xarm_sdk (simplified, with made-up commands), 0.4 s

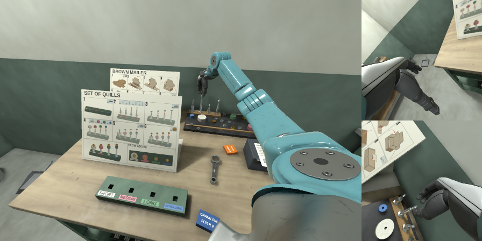R 569 -662 980, 0 1 -100, 90 -44 0, 22, tips 15 29 124, 24 66 126, 7 65 125. L 516 235 1001, 0 0 -100, -100 0 0, 96, tips 15 12 123, 21 -106 124, 4 -106 125. Base. Head -46 36. Camera 156 -63 1312, 56 -58 -59, -72 -70 0
right.set_servo_cartesian([569.4, -662.3, 979.6, -179.9, -0.3, 63.9])
right.set_gripper_position(194)
right.move_thumb(15.3, 28.5, 124.4)
right.move_index(23.7, 65.5, 125.7)
right.move_middle(6.6, 65.4, 125.3)
left.set_servo_cartesian([516.0, 235.3, 1000.7, -179.9, -0.1, -90.0])
left.set_gripper_position(850)
left.move_thumb(15.2, 12.0, 123.1)
left.move_index(21.2, -105.7, 124.2)
left.move_middle(4.1, -106.2, 125.3)
base.move(0.0, 0.0, 0.0)
head.move(-45.8, 36.4)

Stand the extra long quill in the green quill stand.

right.set_servo_cartesian([569.3, -663.3, 937.3, -180.1, -0.2, 63.8])
right.set_gripper_position(197)
right.move_thumb(15.2, 28.3, 124.4)
right.move_index(23.7, 65.3, 125.3)
right.move_middle(6.6, 65.5, 125.6)
left.set_servo_cartesian([516.2, 235.5, 1000.6, -179.9, -0.1, -89.9])
head.move(-45.6, 36.4)
